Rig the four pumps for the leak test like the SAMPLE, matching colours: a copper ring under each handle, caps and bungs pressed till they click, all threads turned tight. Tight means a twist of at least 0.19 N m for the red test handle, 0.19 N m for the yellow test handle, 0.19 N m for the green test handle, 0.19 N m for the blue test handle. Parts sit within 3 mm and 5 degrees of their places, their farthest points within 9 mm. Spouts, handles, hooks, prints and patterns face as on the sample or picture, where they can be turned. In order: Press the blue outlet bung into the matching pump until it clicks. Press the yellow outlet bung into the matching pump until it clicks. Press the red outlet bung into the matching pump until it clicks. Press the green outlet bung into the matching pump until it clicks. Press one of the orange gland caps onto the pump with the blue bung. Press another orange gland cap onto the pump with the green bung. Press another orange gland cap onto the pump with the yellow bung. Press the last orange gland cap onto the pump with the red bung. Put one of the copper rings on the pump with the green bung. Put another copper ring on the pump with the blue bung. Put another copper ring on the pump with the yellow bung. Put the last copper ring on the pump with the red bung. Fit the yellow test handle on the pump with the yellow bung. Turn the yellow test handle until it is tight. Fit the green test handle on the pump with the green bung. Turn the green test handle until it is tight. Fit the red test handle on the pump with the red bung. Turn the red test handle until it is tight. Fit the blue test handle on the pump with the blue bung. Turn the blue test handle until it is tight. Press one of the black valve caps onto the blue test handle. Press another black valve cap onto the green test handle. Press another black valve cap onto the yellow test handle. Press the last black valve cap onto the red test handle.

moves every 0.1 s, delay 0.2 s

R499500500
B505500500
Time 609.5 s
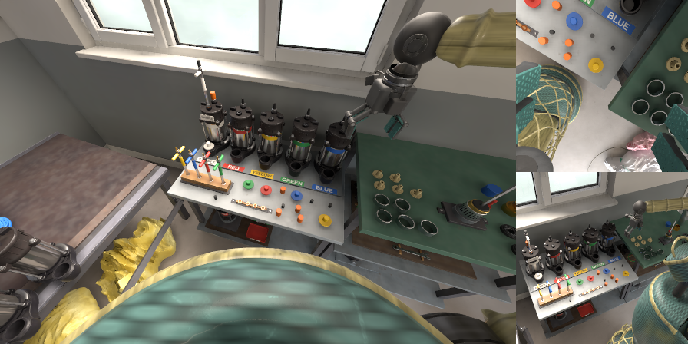C550 R578583359500600501600500497112e660509272

B518500500
B533500500
B540500500
B538500500
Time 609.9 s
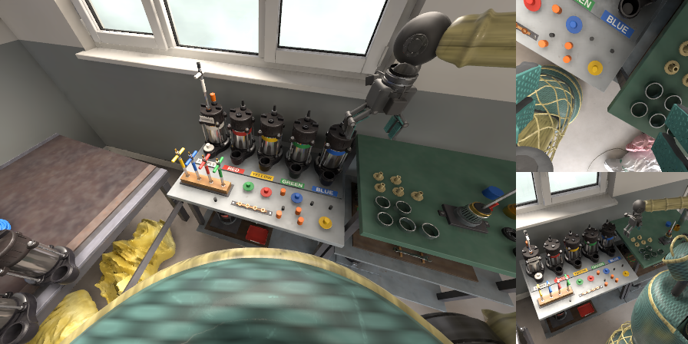C550 R578583359500600501600500497112e660509272

B527500499
hold
hold
hold
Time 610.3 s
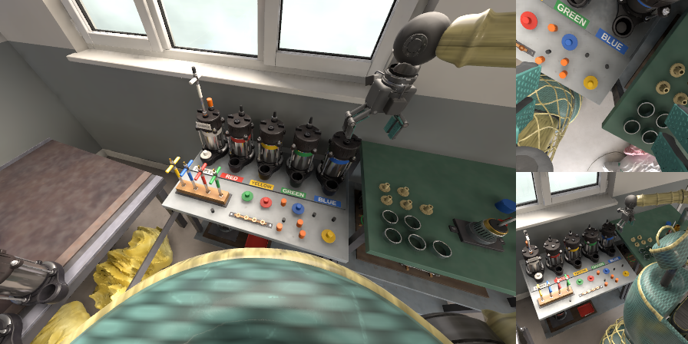C551 R578584358500600500600500497112e660509271

hold
hold
hold
hold
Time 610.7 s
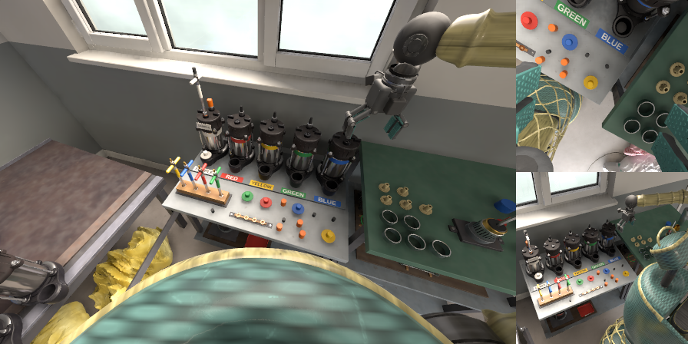C550 R578584358500600500600500497112e660509272

hold
hold
hold
R499492500500499500460
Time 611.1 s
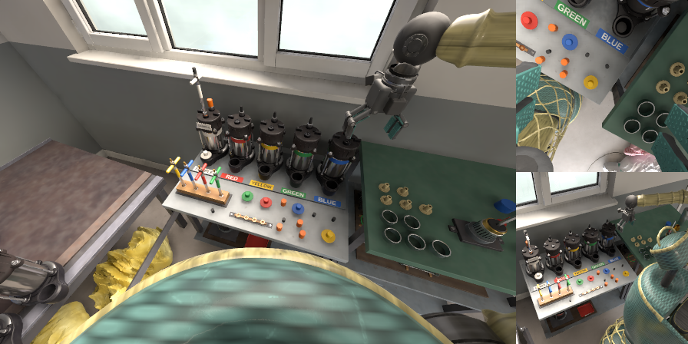C550 R578583359500600501600500497112e660509272

R496487500500498500460
R491493500500497500460
R486505500499496500460
R482521501499494500475
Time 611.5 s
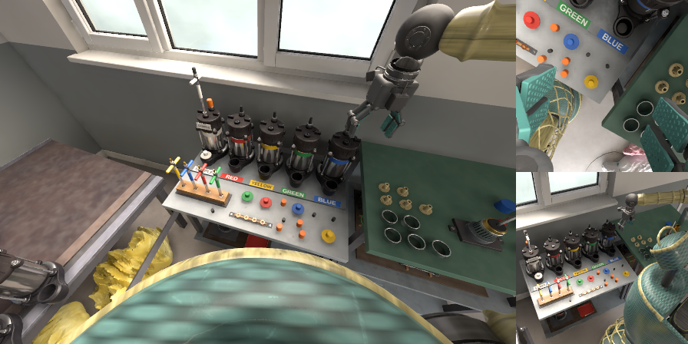C550 R577580359500600501600500499081e660508272

R480535501500491500500e493504522
R478547501501487500500e493509528
R476554501500482501500e491510533
R476558501500477501500e488512536
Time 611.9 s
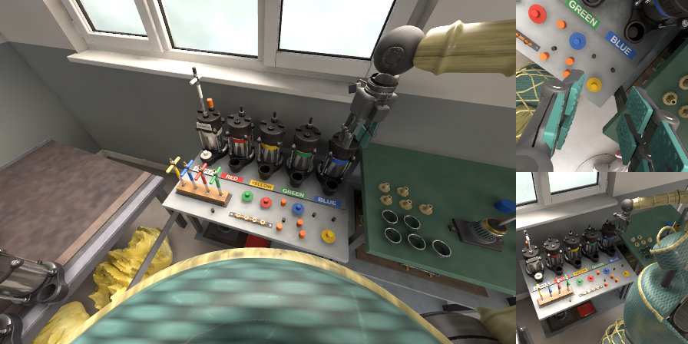C550 R569591359501600500599499510044e656507279

R476559501501474500500e488516537
R478559500501471500500e487519539
R480560500500468501500e486521539
R482561500500468501500e486525538
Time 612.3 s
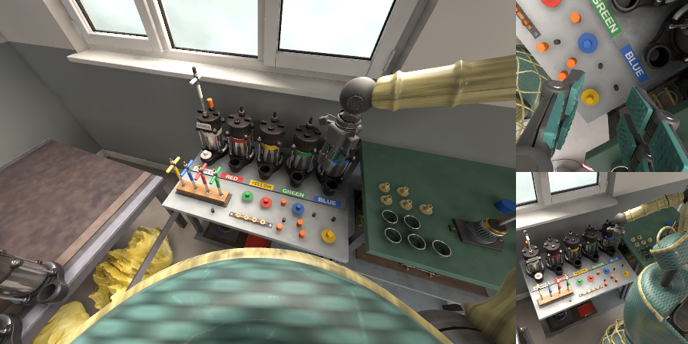C550 R559616360501600500590499544044e651512294

R484562500501469501500e485528537
R486562501501472501500e484528536
R488562500501475501500e482530535
R491562500501479500500e482531533
